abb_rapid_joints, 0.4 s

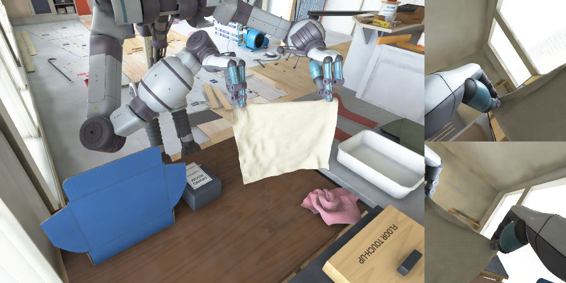R joints 57 27 -48 137 -25 -99 53, 653 -85 388, 68 -16 -71, 69 -16 70, 0, tips 20 48 155, 26 64 155, 9 55 85. L joints 72 57 -51 119 28 -40 47, 770 156 390, 58 -27 -77, -70 32 -64, 0, tips 22 -47 154, 25 -66 155, 9 -56 78. Torso joints 509. Base. Camera 1116 -518 736, -63 47 -61, 58 82 3
T_ROB_R: MoveAbsJ [57.0,26.8,-47.8,136.5,-24.7,-99.1,52.6], vmax, fine, tool0;
T_ROB_R: g_MoveTo 0.0;
T_ROB_R: Set_thumb [20.1,47.6,154.5];
T_ROB_R: Set_index [25.8,63.6,154.8];
T_ROB_R: Set_middle [8.8,55.0,84.5];
T_ROB_L: MoveAbsJ [71.7,57.0,-51.2,119.3,28.4,-40.0,47.3], vmax, fine, tool0;
T_ROB_L: g_MoveTo 0.0;
T_ROB_L: Set_thumb [21.8,-47.4,154.3];
T_ROB_L: Set_index [24.8,-65.7,155.4];
T_ROB_L: Set_middle [8.7,-56.2,78.3];
Set_torso [508.8];
Set_base [0.0,0.0,0.0];

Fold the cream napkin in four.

T_ROB_R: Set_thumb [22.0,57.3,152.2];
T_ROB_R: Set_index [26.5,58.1,153.3];
T_ROB_R: Set_middle [8.8,55.0,83.8];
T_ROB_L: Set_thumb [22.5,-61.1,150.2];
T_ROB_L: Set_index [27.1,-53.7,151.7];
T_ROB_L: Set_middle [8.7,-56.3,78.2];
Set_base [0.2,0.0,0.0];
